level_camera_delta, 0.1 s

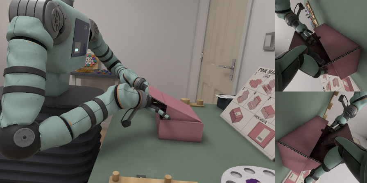R 126 221 711, 94 34 -3, 7 -8 99, 81, tips 13 -20 99, 18 92 103, 3 93 103. L 133 220 888, 94 34 -3, 0 8 100, 0, tips 10 -24 104, 17 -33 102, 3 -36 102. Base. Camera 1117, 2 21 98, 100 -8 0

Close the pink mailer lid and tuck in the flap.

R500500500t500495496i500509494m500508496 L500501500500500500500t502477491i498513492m501501499 B500500500
